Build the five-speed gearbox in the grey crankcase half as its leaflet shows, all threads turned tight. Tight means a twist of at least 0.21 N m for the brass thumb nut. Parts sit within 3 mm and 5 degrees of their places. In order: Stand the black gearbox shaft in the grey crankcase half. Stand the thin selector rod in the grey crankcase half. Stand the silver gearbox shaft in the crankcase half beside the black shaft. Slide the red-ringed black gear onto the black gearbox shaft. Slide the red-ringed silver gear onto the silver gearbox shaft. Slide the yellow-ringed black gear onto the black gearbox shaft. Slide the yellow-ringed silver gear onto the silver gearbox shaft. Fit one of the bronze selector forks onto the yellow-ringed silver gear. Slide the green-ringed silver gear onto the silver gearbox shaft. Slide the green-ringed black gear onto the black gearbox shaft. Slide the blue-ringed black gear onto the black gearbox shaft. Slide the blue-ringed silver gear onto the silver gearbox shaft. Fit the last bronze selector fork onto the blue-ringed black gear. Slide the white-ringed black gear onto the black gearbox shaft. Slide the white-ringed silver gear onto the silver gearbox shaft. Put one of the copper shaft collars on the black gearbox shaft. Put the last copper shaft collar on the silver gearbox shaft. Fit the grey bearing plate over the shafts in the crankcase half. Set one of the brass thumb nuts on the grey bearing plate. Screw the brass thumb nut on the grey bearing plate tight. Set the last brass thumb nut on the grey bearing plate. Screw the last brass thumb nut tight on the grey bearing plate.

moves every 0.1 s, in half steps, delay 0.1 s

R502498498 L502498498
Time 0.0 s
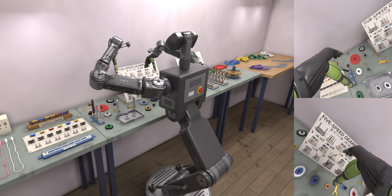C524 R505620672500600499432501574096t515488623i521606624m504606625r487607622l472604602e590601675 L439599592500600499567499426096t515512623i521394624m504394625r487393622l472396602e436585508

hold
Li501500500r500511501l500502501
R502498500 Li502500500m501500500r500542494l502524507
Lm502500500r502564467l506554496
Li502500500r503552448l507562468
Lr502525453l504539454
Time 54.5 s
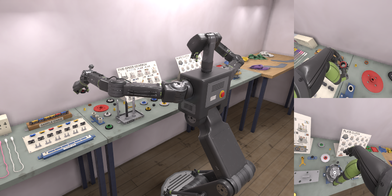C524 R599606692483598498485500599096t515488623i521606624m504606625r487607622l472604602e672601642 L387637586507588548599501484011t518471607i518436608m506455563r490457556l478458551e461595502

B495466516
B494458520
B492452523
B491447526
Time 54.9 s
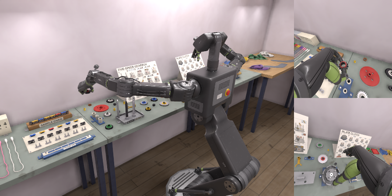C524 R605606699483598497480500598096t515488623i521606624m504606625r487607622l472604602e679601653 L398637584505588548599501489011t518471607i518436608m506455563r490457556l478458551e475595504

B491443528
B491439530
B491437531
B490435532
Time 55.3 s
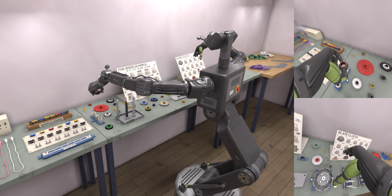C524 R612606713483598495472500596096t515488623i521606624m504606625r487607622l472604602e690601673 L416637580501588548600501497011t518471607i518436608m506455563r490457556l478458551e499595507

B490435531
B490436531
Lt500490496i502511494 B491438530
B491442528
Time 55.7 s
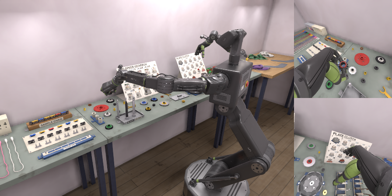C524 R619607727484598494464500593096t515488623i521606624m504606625r487607622l472604602e700601697 L434637579497588548600501505011t518471607i518436608m506455563r490457556l478458551e526595513

B492447526
B492453523
B493459520
B494466517
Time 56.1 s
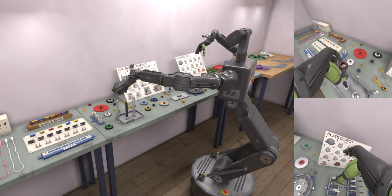C524 R625607744484598492456500590096t515488623i521606624m504606625r487607622l472604602e707601717 L454636580492588547599501514011t517471607i518436608m506455563r490457556l478458551e549595521

B496474513
B497482509
B499491504
hold
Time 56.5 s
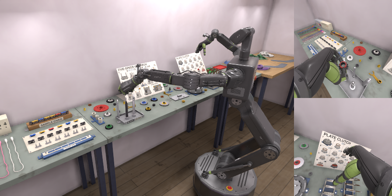C524 R627607751484598492452500588096t515488623i521606624m504606625r487607622l472604602e710601728 L463636580490588547598501518011t517471607i518436608m506455563r490457556l478458551e560595525

hold
hold
hold
L504494502
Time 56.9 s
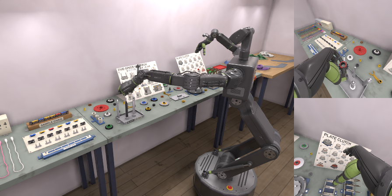C524 R626606750485598492452500588096t515488623i521606624m504606625r487607622l472604602e711601728 L463637579490588547598501519011t517471607i518436608m506455563r490457556l478458551e560595525

hold
hold
hold
L502496496
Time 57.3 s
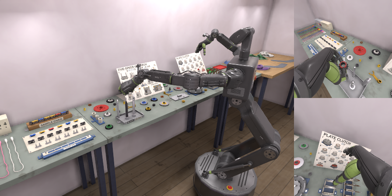C524 R627607751484598492452500588096t515488623i521606624m504606625r487607622l472604602e711601728 L463637580490588547598501519011t517471607i518436608m506455563r490457556l478458551e560595525

L502490490500502500500
L501488484500504500500
L501508478500504500500
L501534476500504502500
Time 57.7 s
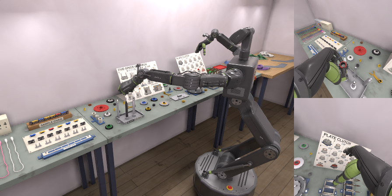C524 R627607751485598492452500588096t515488623i521606624m504606625r487607622l472604602e711601728 L463635578491588547599501517011t517471607i518436608m506455563r490457556l478458551e561595525

L499540480
L499532488500502500500
L502516496
L504504500
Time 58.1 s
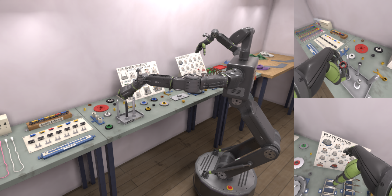C524 R627607751485598492452500588096t515488623i521606624m504606625r487607622l472604602e711601728 L462643574492588547599501515011t517471607i518436608m506455563r490457556l478458551e561599523

hold
hold
hold
L502506510
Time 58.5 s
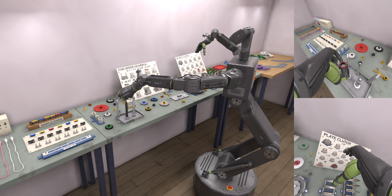C524 R627607751484598492452500588096t515488623i521606624m504606625r487607622l472604602e711601728 L463644574492588547599501515011t517471607i518436608m506455563r490457556l478458551e561599523

L505514520502500500500
L505524518
L502526506
L502528500
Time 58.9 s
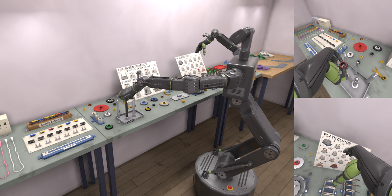C524 R627607751484598492452500588096t515488623i521606624m504606625r487607622l472604602e711601728 L463648577492587548599501515011t517471607i518436608m506455563r490457556l478458551e560600524

L502526498
L502528500
L502524500
L502514500
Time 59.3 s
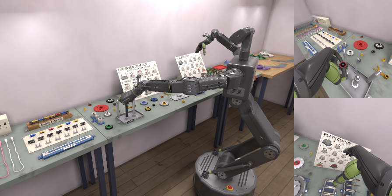C524 R627607751484598492452500588096t515488623i521606624m504606625r487607622l472604602e711601728 L463655577492587548599501515011t517471607i518436608m506455563r490457556l478458551e560603525

hold
hold
hold
L502516500
L502538500e494510508
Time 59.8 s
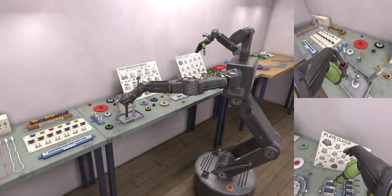C524 R627607751484598492452500588096t515488623i521606624m504606625r487607622l472604602e711601728 L463656577492587548599501515011t517471607i518436608m506455563r490457556l478458551e560604525

L502556500e495518512
L502562498e497524512
L502562498
L502554500t501492497i502510495
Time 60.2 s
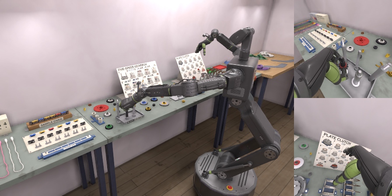C524 R627607751485598492452500588096t515488623i521606624m504606625r487607622l472604602e711601728 L463668577492587548599501515011t517471607i518436608m506455563r490457556l478458551e559608527

L502542500t500495498i501507496
L502528498500500502500i501506497
L502520500i501507496
L504516500t501493498i502508496
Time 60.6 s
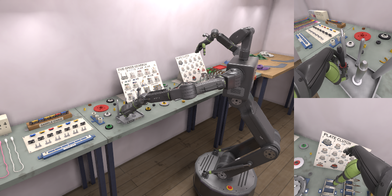C524 R626607751485598492452500588096t515488623i521606624m504606625r487607622l472604602e711601728 L463677577492587548599501515011t517471607i518436608m506455563r490457556l478458551e559612529

L502508500t501492497i502509495
Lt501491497i502510495
Lt501490496i502511494
hold
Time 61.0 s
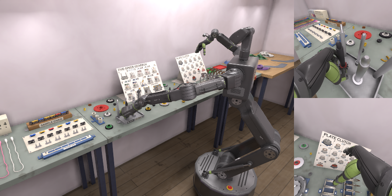C524 R627607751484598492452500588096t515488623i521606624m504606625r487607622l472604602e711601728 L463680577492587548599501515011t518471607i518436608m506455563r490457556l478458551e558614530

hold
Lt501495498i501506497
Lt500500501i499500500
Lt500502500i500498500
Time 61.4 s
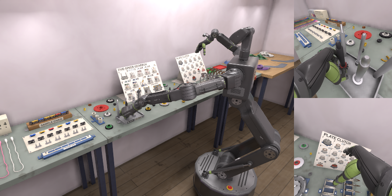C524 R627607751484598492452500588096t515488623i521606624m504606625r487607622l472604602e711601728 L463680577492587548599501515011t518471607i518436608m506455563r490457556l478458551e558614530

Lt499505501i499496500
Lt499507501i499493500m500501503r500501502l500501501
Lt499505500m500501507r500503503l501502505
Lt500502499m500502507r500502506l500501503
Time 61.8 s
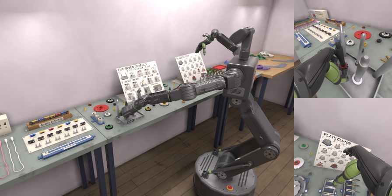C524 R627607751484598492452500588096t515488623i521606624m504606625r487607622l472604602e711601728 L463680577492587548599501515019t517477608i517430608m506456564r490458557l478458551e558614530

Li500499500m500501507r500501504l501502506
Lm500500505
Lr499499504
Lm500499502l500500502
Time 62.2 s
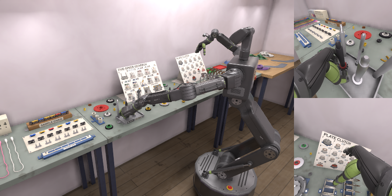C524 R627607751484598492452500588096t515488623i521606624m504606625r487607622l472604602e711601728 L463680577492587548599501515020t517478607i517428608m506457572r490459561l479461557e558614530

Lr500500502
Lr500500502l500500501
L502488498r500501501
L504472498
L504458500
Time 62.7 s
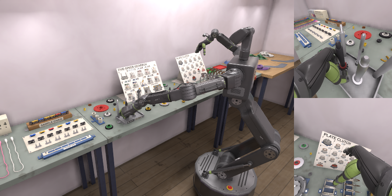C524 R627607751485598492452500588096t515488623i521606624m504606625r487607622l472604602e711601728 L463679577492587548599501515021t517478607i517428608m506456574r490459565l479461559e558614530

L502450500r500500501
L502444500
L502436500e502468490
L502428500
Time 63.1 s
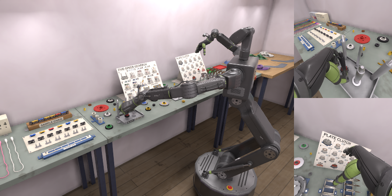C524 R627607751484598492452500588096t515488623i521606624m504606625r487607622l472604602e711601728 L463669577491587548599502515021t517478607i517428608m506456574r490460566l479461559e559609527

L502418498
L508414506500502500500
L519414519500508498500
L534428541500510498500
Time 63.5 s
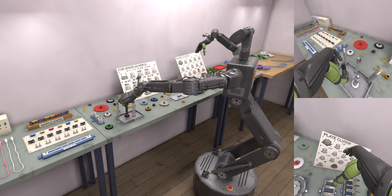C524 R627607751484598492452500588096t515488623i521606624m504606625r487607622l472604602e711601728 L463653578492587548599502514021t517478607i517428608m506456574r490460566l479461559e560602524

L551450564500510500500e504470494
L562468579500510500500t500503500i500498500
L566476585500510500500
L568484587500508500500
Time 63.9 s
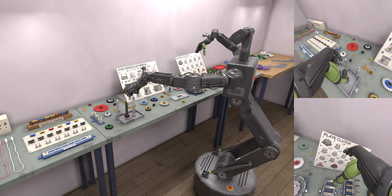C524 R627607751484598492452500588096t515488623i521606624m504606625r487607622l472604602e711601728 L471642588495587548600501508021t517478607i517428608m506456574r490460566l479461559e562596522

L570486587500506500500
L570492587500506498500t499500500e493484520
L568494585500506498500e489482528
L568496585500506500500e488484535
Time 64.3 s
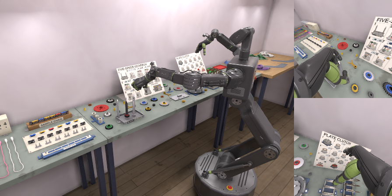C524 R627607751485598492452500588096t515488623i521606624m504606625r487607622l472604602e711601728 L488639609498588548600501502024t517480607i517426608m506456574r490460566l479461559e561593525

L568500585500506500500e486486541
L568502587500506500500
L568504585500506500500
L568508585500506500500
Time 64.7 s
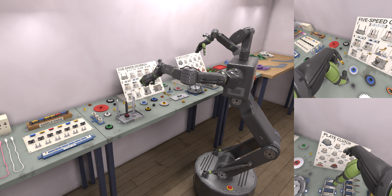C524 R627607751484598492452500588096t515488623i521606624m504606625r487607622l472604602e711601728 L502639627500588548600501498024t516480607i517426608m506456574r490460566l479461559e558590533

L568510585500506498500e487490561
L568512583500506498500
L566512583500504500500
L566518583500504500500
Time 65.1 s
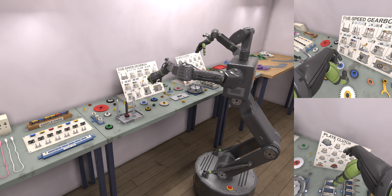C524 R627607751485598492452500588096t515488623i521606624m504606625r487607622l472604602e711601728 L515641644502588548600500494024t516480607i517426608m506456574r490460566l479461559e555589546

L566518583502506500500e496502580
L566522581500506500500e500504582
L566522581500506500500e504508584
L566526581e508514586
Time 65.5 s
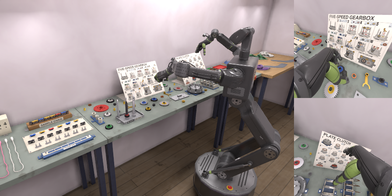C524 R627607751484598492452500588096t515488623i521606624m504606625r487607622l472604602e711601728 L531646665504588547599500490024t516480607i517426608m506456574r490460566l479461559e554590563

L566528579500504500500e514514587
L564530579500506500500e520518589
L564532579500506500500e524524585
L562534579502506500500e528528583
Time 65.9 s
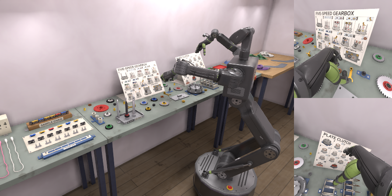C524 R627607751484598492452500588096t515488623i521606624m504606625r487607622l472604602e711601728 L545653682506588547599500486024t516480607i517426608m506456574r490460566l479461559e557593582

L561536577502506500500e534534585
L561540575500506500500e542534586
L561542575500506500500e548540584
Re498500502 L559544575500506502500e549562572
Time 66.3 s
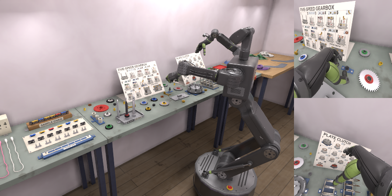C524 R627607751485598492452500588096t515488623i521606624m504606625r487607622l472604602e711601728 L559661700509588546598500482024t516480607i517426608m506456574r490460566l479461559e564599599

L557548570500508502500e551586560
L549548558500510500500e550584548
L536542542500510500500e544568534
L521526525502508500500e529542519
